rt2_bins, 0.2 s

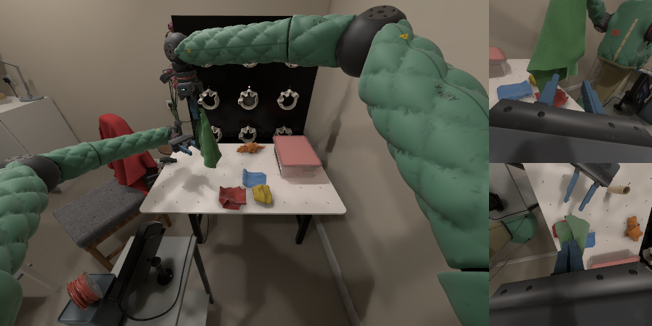R 789 212 381, 0 -9 -100, 100 3 0, 2. L 813 254 208, -63 -77 -3, -77 63 -1, 41. Base. Head 2 36. Camera 154 9 636, 80 3 -60, 4 -100 0

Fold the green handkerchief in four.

0 128 128 128 128 128 128 245 119 118 127 128 128 128 168 128 128 128 128 128
